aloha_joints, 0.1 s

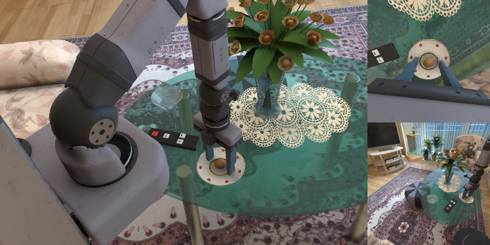R joints 1 52 126 0 1 -1, 360 -7 547, 1 0 -100, -2 -100 0, 67. Torso joints 654. Camera -82 -432 1355, 43 55 -72, 69 -71 -12
[0.025, 0.914, 2.207, 0.001, 0.012, -0.010, 0.53, 0.654]

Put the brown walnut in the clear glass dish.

[0.025, 0.915, 2.207, 0.001, 0.012, -0.010, 0.21, 0.654]
